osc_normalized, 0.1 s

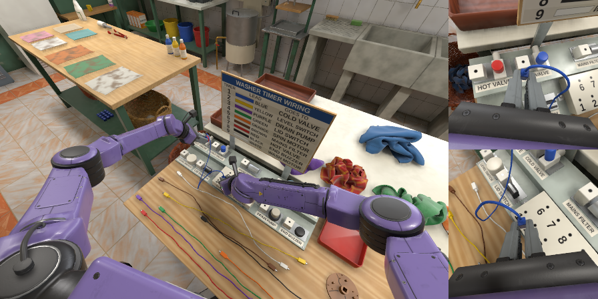R 526 154 116, 47 48 -74, 72 -70 0, 12. L 688 314 145, 51 -45 -74, -67 -75 0, 12. Base. Camera 125 25 800, 62 21 -76, 32 -95 0

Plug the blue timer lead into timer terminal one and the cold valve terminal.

[0.001, -0.002, -0.001, 0.000, 0.000, 0.000, 1.00, 0.001, 0.001, -0.003, -0.003, -0.001, 0.005, 1.00, 0.000, 0.000, 0.000]
